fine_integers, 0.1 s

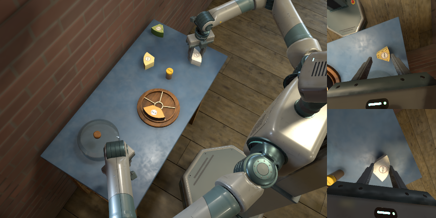R 554 -280 30, 0 0 -100, -57 -82 0, 56. L 476 434 73, 0 0 -100, 9 100 0, 72. Camera 232 623 1255, 20 -40 -89, -81 -58 7
55449,-27967,3012,-29966,9413,66,5571,47621,43350,7327,1374,31383,-40,7168

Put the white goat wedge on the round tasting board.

55462,-27958,2945,-29973,9420,78,5291,47536,44220,7219,1437,31395,59,7168
